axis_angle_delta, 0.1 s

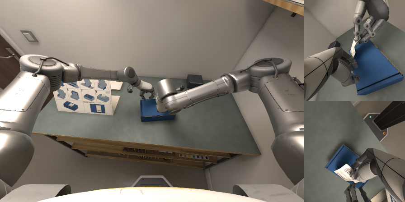R 576 -59 162, 81 11 -58, -58 -5 -82, 0, tips 18 45 134, 25 57 135, 7 57 135, -11 47 60. L 639 32 114, -1 2 -100, -19 98 2, 23, tips 15 -31 134, 26 -71 135, 7 -70 135, -11 -43 71. Base. Head 0 50. Camera 134 1 703, 63 0 -77, 0 -100 0

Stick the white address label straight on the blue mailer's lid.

right position: 0.1 0.0 -0.9; rotation: 0.53 0.28 0.80 5.6; thumb: -0.2 1.4 -0.5; index: -0.2 -0.9 -0.4; middle: -0.1 -0.6 -0.4; ring: 0.0 0.0 0.0
left position: 0.0 -0.1 0.0; gripper: 2.3; thumb: 0.0 0.0 0.0; middle: 0.0 0.0 0.0; ring: 0.0 0.0 0.0
base: 0.0 0.0 0.0
